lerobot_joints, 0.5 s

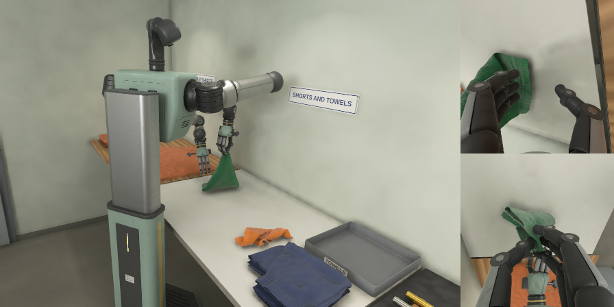R joints 104 35 -113 112 -70 11 11, 456 -152 241, -10 5 -99, -90 43 11, 4, tips 0 -11 145, 23 2 145, 0 10 148, -23 -2 145. L joints 73 10 -102 57 -65 19 -14, 526 -2 71, -28 -33 -90, 82 40 -40, 60, tips 0 40 145, 23 -37 146, 0 -38 146, -23 -38 147. Torso joints 864. Base. Camera -1009 -755 722, 89 35 -30, 37 -93 5
{"right_j1.pos": 103.8, "right_j2.pos": 34.9, "right_j3.pos": -113.3, "right_j4.pos": 112.4, "right_j5.pos": -70.4, "right_j6.pos": 10.9, "right_j7.pos": 11.4, "right_grip.pos": 3, "right_thumb_x.pos": 0.0, "right_thumb_y.pos": -11.0, "right_thumb_z.pos": 145.4, "right_index_x.pos": 23.0, "right_index_y.pos": 1.9, "right_index_z.pos": 145.4, "right_middle_x.pos": 0.0, "right_middle_y.pos": 10.4, "right_middle_z.pos": 147.8, "right_ring_x.pos": -23.0, "right_ring_y.pos": -2.2, "right_ring_z.pos": 145.4, "left_j1.pos": 72.6, "left_j2.pos": 9.8, "left_j3.pos": -102.0, "left_j4.pos": 56.7, "left_j5.pos": -64.6, "left_j6.pos": 19.0, "left_j7.pos": -14.1, "left_grip.pos": 47, "left_thumb_x.pos": 0.0, "left_thumb_y.pos": 39.7, "left_thumb_z.pos": 144.5, "left_index_x.pos": 23.0, "left_index_y.pos": -37.4, "left_index_z.pos": 146.5, "left_middle_x.pos": 0.0, "left_middle_y.pos": -37.9, "left_middle_z.pos": 146.3, "left_ring_x.pos": -23.0, "left_ring_y.pos": -37.8, "left_ring_z.pos": 146.6, "t1.pos": 863.5, "forward.pos": 0.0, "left.pos": 0.0, "turn_left.pos": 0.0}

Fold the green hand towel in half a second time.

{"right_j1.pos": 112.0, "right_j2.pos": 33.9, "right_j3.pos": -116.6, "right_j4.pos": 118.3, "right_j5.pos": -70.4, "right_j6.pos": 5.6, "right_j7.pos": 9.7, "right_grip.pos": 0, "right_thumb_x.pos": 0.0, "right_thumb_y.pos": 4.8, "right_thumb_z.pos": 137.8, "right_index_x.pos": 23.0, "right_index_y.pos": -2.5, "right_index_z.pos": 143.2, "right_middle_x.pos": 0.0, "right_middle_y.pos": -1.3, "right_middle_z.pos": 142.8, "right_ring_x.pos": -23.0, "right_ring_y.pos": -6.8, "right_ring_z.pos": 143.1, "left_j1.pos": 73.2, "left_j2.pos": 22.0, "left_j3.pos": -99.2, "left_j4.pos": 74.8, "left_j5.pos": -57.5, "left_j6.pos": 9.8, "left_j7.pos": -17.2, "left_grip.pos": 48, "left_thumb_x.pos": 0.0, "left_thumb_y.pos": 39.3, "left_thumb_z.pos": 144.5, "left_index_x.pos": 23.0, "left_index_y.pos": -37.7, "left_index_z.pos": 146.5, "left_middle_x.pos": 0.0, "left_middle_y.pos": -37.6, "left_middle_z.pos": 146.3, "left_ring_x.pos": -23.0, "left_ring_y.pos": -37.7, "left_ring_z.pos": 146.6, "t1.pos": 864.3, "forward.pos": 0.0, "left.pos": 0.1, "turn_left.pos": 0.0}
